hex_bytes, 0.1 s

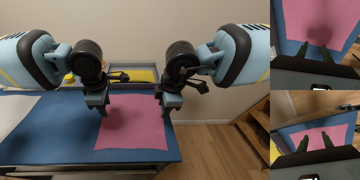R 108 332 230, 0 100 3, 1 3 -100, 46. L -113 330 233, 1 100 3, 1 3 -100, 46. Base. Head 0 45. Camera 388, 0 71 71, 100 0 0

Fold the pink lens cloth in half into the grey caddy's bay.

80181A85C8008008009497FF81985C800800800940800800800800800
